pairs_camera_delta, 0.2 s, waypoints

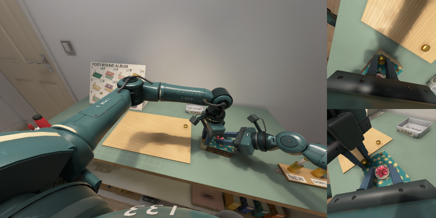R 258 130 493, -61 12 78, 68 -43 59, 40. L 188 135 487, 0 81 59, -7 -59 81, 20. Base. Head 29 36. Camera 453, 0 -81 -59

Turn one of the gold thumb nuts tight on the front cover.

R: position x=+0 y=+0 z=+0 rotation rx=+0.0 ry=+0.1 rz=+0.0 grip=-10 | L: rotation rx=+0.0 ry=-0.1 rz=-0.1 grip=+15 | base forward=+0 left=+0 turn_left=+0.0
